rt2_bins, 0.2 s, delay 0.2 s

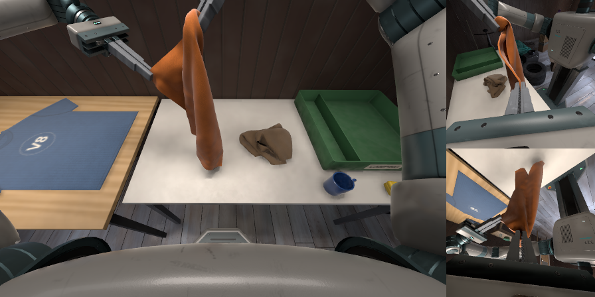R 534 50 535, -46 58 -67, -77 -64 -2, 6. L 539 205 421, -38 -77 -51, -92 39 9, 3. Base. Head 0 54. Camera 129 1 639, 58 0 -82, 0 -100 0

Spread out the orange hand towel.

0 131 127 125 123 128 112 246 130 133 136 138 125 136 255 128 128 128 128 128
